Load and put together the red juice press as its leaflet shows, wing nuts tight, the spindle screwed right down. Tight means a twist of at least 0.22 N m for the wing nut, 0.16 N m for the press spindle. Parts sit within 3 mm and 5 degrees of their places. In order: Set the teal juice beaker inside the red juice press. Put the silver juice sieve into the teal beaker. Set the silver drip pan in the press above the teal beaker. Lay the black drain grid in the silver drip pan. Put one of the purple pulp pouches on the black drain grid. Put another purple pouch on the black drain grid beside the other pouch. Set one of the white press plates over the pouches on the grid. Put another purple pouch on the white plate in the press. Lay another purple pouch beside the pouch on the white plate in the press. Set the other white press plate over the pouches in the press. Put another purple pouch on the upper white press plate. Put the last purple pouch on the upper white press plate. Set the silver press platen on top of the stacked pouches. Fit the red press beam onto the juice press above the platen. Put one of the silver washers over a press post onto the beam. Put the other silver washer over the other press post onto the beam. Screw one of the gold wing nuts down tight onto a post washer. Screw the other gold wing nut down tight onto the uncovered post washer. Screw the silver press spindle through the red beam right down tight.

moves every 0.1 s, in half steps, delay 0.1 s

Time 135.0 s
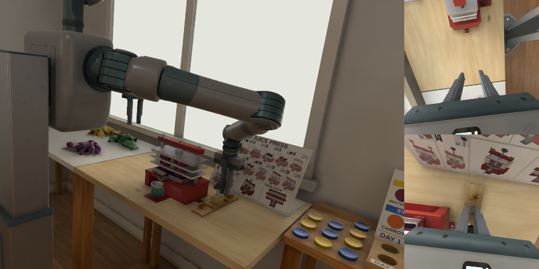C513 R539629528500600500576500435015e549527451 L423579594500600500436500423044e348506634

R469408547e504460535
R455394557e503456549
R443390559e501454555
R424394554e499454558
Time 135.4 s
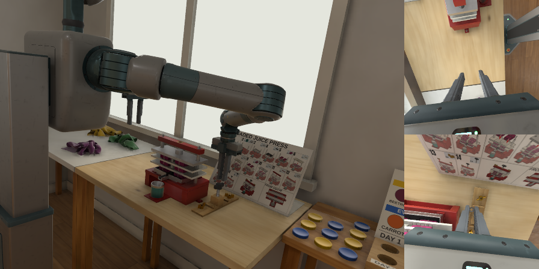C513 R534615536500600500576500435015e550521455 L423579594500600500436500423044e348506634

R409402547e496460563
R398410543e494460567
R392414541e490462574 Le503500499
R389416542e487460579
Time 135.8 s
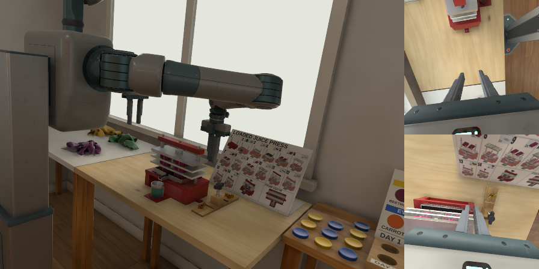C513 R520599544500600500576500435015e549514465 L423579594500600500436500423044e348506634

R390416545e481462587
R392416549e476456591
R392420549e470456597
R385430544e465460598 Le502510501
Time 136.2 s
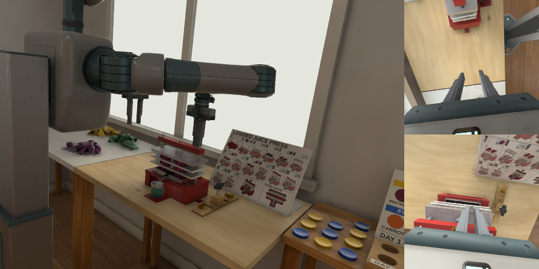C513 R502585552500600500576500435015e547507478 L423579594500600500436500423044e348506634

R379440540e458462601
R369456529
R366468523
R374482514
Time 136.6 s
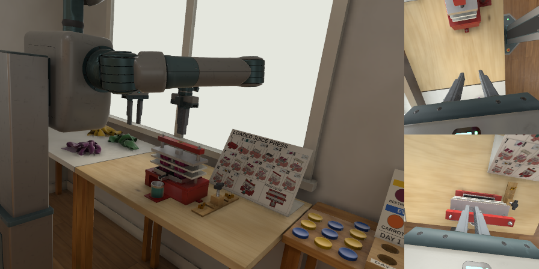C513 R483576559500600499576499435015e540500495 L423579594500600500436500423044e348507634

R391494508
R426508501
R459520498
R483520497
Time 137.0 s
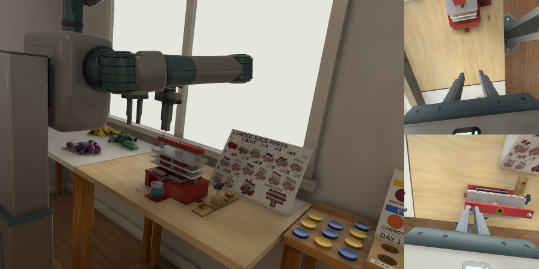C513 R466575561500600499576499435015e533498509 L423579595500600500436500423044e348507634

hold
hold
hold
hold
hold
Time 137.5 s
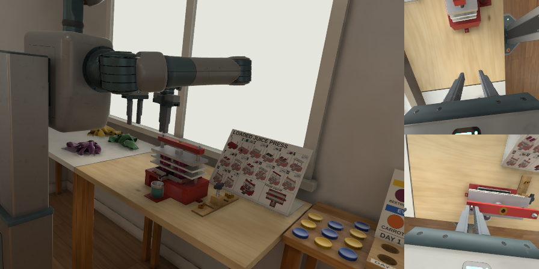C513 R465578561500600499576500435015e532500510 L423579594500600500436500423044e348507634

hold
R502500497
R503500495
hold
hold
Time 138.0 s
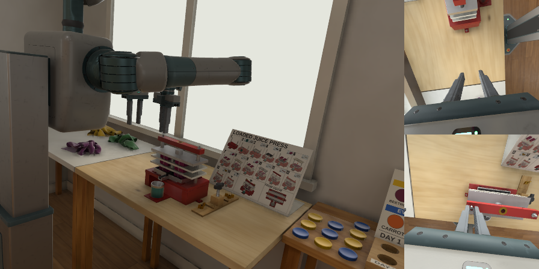C513 R465578560500600499576500435015e532500510 L423579594500600500436500423044e348507634

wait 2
R499504497
R499508497503500499500
R499512497
R499510497
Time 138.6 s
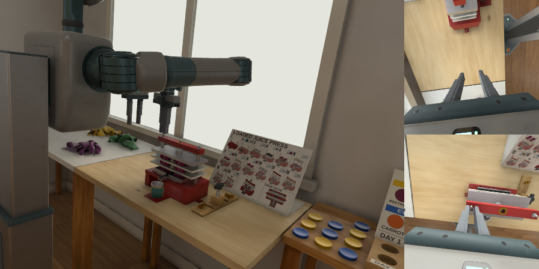C513 R465579560500600500576500435015e532501510 L423579594500600500436500423044e348507634

R501506498
hold
hold
R499500497
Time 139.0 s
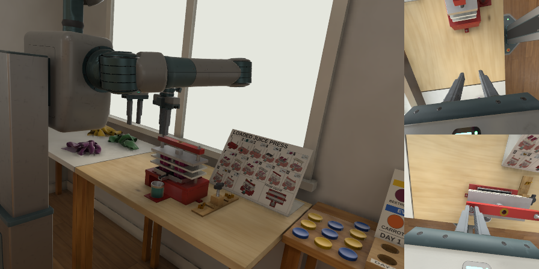C513 R465580560500600501576500435015e533502510 L423579594500600500436500423044e348507634

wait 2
R499506497
R499512497500500500510
R499512497500500500508
hold
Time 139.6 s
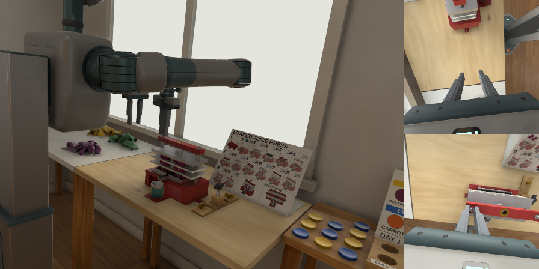C513 R465581560500600500576500435023e533503510 L423579594500600500436500423044e348507634

hold
hold
hold
R499480497
R505464496
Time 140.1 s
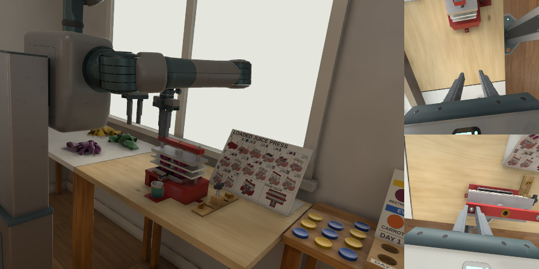C513 R465582560500600500576500435023e532503510 L423579594500600500436500423044e348507634

R520454494500506500500
R545456488500514500500
R582466482500526500500e539478430
R613480474500538500505
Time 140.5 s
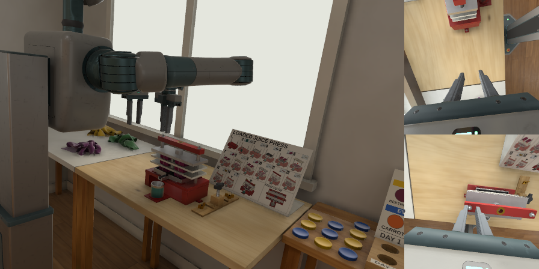C513 R469575560500600500573500432023e536499504 L423579595500600500436500423044e348507634

R632504469500546500500
R637526465500548500500
R633548465500548500500
R628564464500548500500
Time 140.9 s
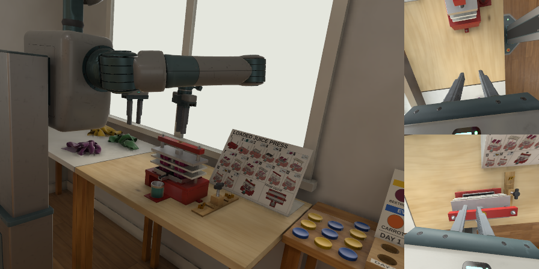C513 R488576556500600500557501418028e542500491 L423579594500600500436500423044e348507634

R622574463501548498500e529542412
R620578462499546497500
R620578459499544497500
R618578458501542498500
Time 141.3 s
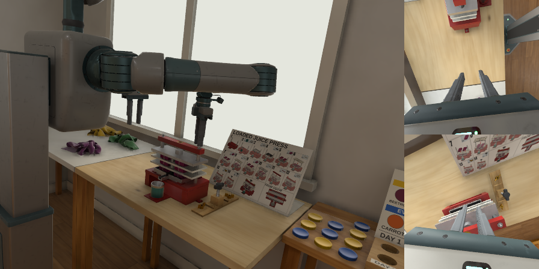C513 R508587550500600500533500405028e547507475 L423579594500600500436500423044e348507634

R617578452501540498500
R616578450501538498500
R611582446500536500500e505538439
R603590448500536500500e502538452
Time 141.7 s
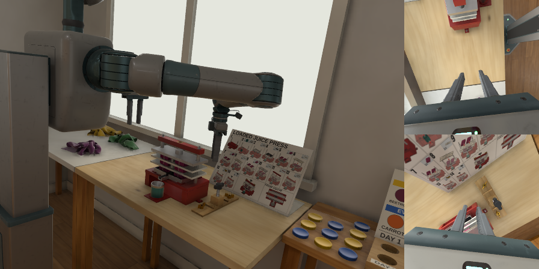C513 R528600543500600500510500400028e550514462 L423579594500600500436500423044e348507634

R588602453501538498500e499542467
R571610462499538497500
R545604474499530497500
R521586485
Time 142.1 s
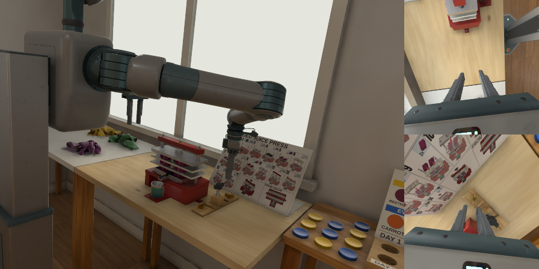C513 R545619535500600500486500401028e550523455 L423579594500600500436500423044e348507634

R506554494501508498500
hold
hold
hold
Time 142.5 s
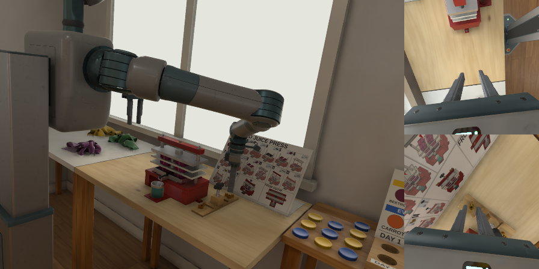C513 R547628533500600500480500402028e549526455 L423579594500600500436500423044e348507634

hold
hold
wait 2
R496496502
hold
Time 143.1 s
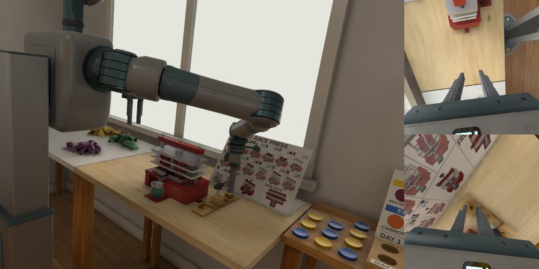C513 R547628533500600500480500402028e549526455 L423579594500600500436500423044e348507634

hold
hold
R496508500
R496520500
R495528497
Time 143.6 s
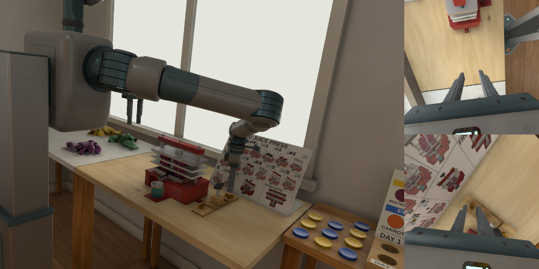C513 R546628534500600500480500402028e549526456 L423579594500600500436500423044e348507634

R497530498
R497520498
hold
hold
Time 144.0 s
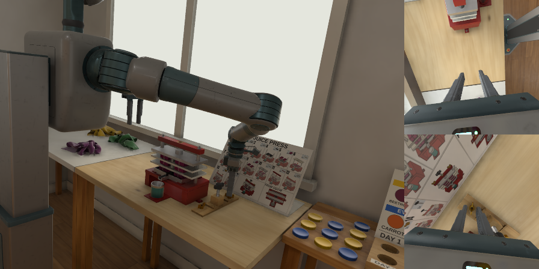C513 R546633534500600500480500402028e549529457 L423579594500600500436500423044e348507634

R498500499500500500472
R498498499
hold
hold
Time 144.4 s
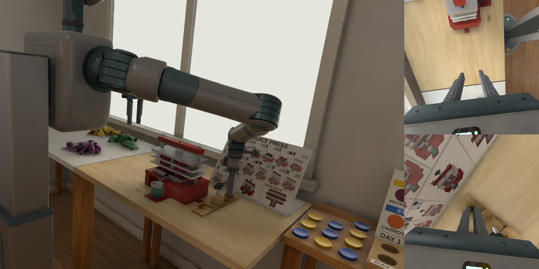C513 R546634534500600500480500402003e549529457 L423579594500600500436500423044e348507634

hold
hold
R498478499
R498458499500498500500
R497442498500492500500
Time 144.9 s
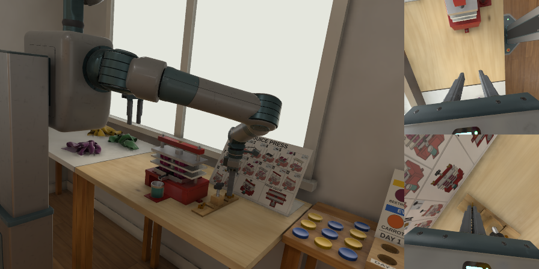C513 R546633534500600500480500402003e549529457 L423579594500600500436500423044e348507634

R494436499500486500500e505466496
R489426495500474500500
R484414495500462500500
R479406492500456500500
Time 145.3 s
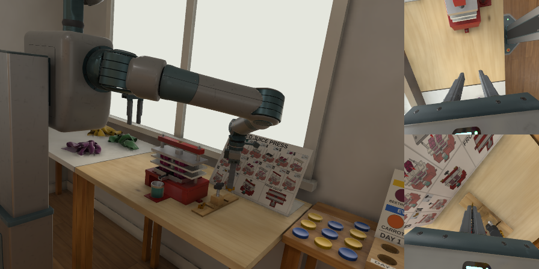C513 R545623534500600500488500401003e549524454 L423579594500600500436500423044e348507634

R474404493500452500500
R472410492500452500500
R469418493497450501500
R468428494497450501500
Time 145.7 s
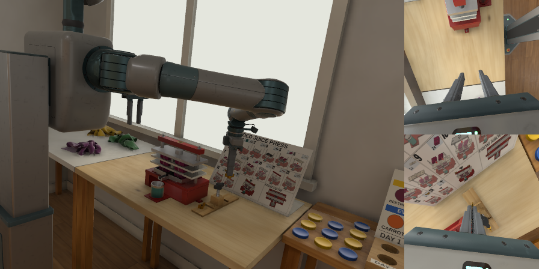C513 R542608533500600501514501401003e550517451 L423579594500600500436500423044e348507634

R465434495497450501500e502468501
R461438495500452500500e500468500
R459438491500452500500e500468500 Le503500499
R452432489500452500500
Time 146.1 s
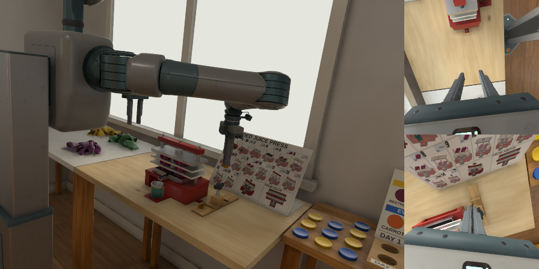C513 R536596532500600500544500410003e550510450 L423579594500600500436500423044e348507634

R447424486500450500500
R441416485500450500500
R436418482499450502500
R431428483499452502500
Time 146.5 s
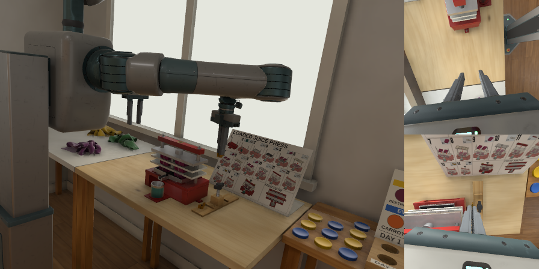C513 R527584530501600501568500426003e550505448 L423579594500600500436500423044e348507634

R428440484499452502500
R427454485499452502500
R429464486500452500500e497478524
R432474488500456500500e498482527
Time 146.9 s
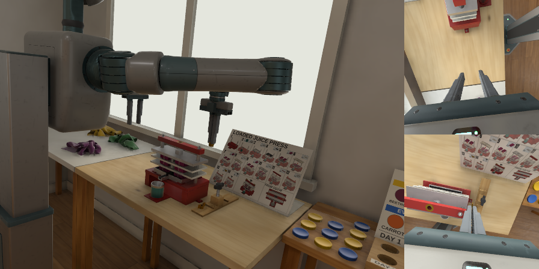C513 R518575528500600500583500445003e550502449 L423579594500600500436500423044e348507634

R441482489500462500500e498486527
R458500493499474502500e500498519
R477516495
R490518496
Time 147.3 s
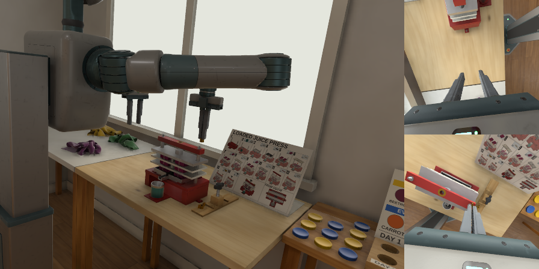C513 R508572526500600500594500465003e549499453 L423579594500600500436500423044e348506634

R497512498500498500500
hold
hold
hold
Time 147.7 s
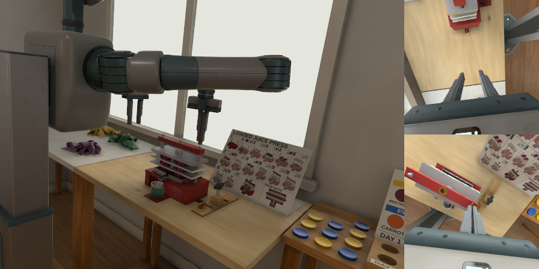C513 R507574526500600500594500467003e550500453 L423579594500600500436500423044e348507634

R498506499
R498512499
R498516499
R498514499
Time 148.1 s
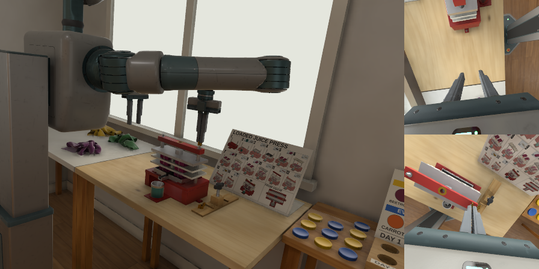C513 R507576526500600500594500467003e550501453 L423579594500600500436500423044e348507634

hold
hold
hold
hold
